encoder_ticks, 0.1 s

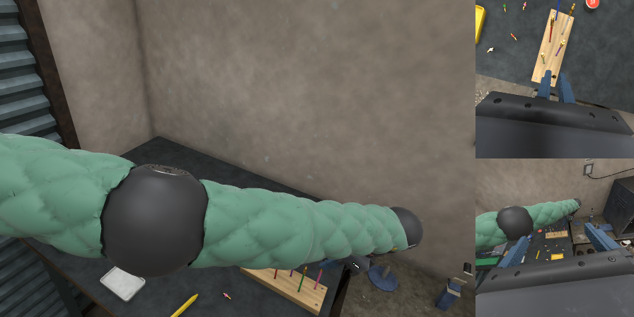R joints 46 47 -24 137 -108 63 12, 637 -120 560, 53 78 -34, 83 -55 5, 110. L joints 88 -22 120 47 45 86 -48, 954 254 140, -42 27 -86, 54 84 0, 15. Torso joints 819. Camera 648 -154 727, 12 83 -54, 99 -11 6
2575,2583,1774,3607,818,2764,2180,110,3052,1797,3415,2580,2564,3022,1503,15,819

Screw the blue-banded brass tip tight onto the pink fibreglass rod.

2574,2584,1775,3608,819,2763,2181,110,3050,1816,3418,2557,2586,3060,1583,15,819
